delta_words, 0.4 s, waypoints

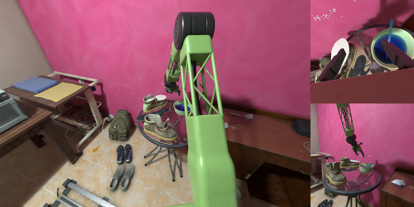R 167 598 973, 23 79 57, 90 4 -43, 104. Base. Camera 793, 0 59 80, 100 0 0

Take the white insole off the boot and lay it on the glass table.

R right 0 B558614445
